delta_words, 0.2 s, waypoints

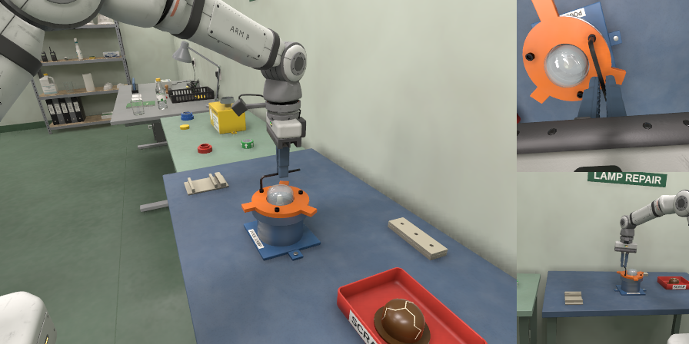R 41 282 606, -1 100 2, -17 -2 98, 7. Camera 419, -2 42 91, 100 4 0

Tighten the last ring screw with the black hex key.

R right 1 near 7 cw 8 close 7
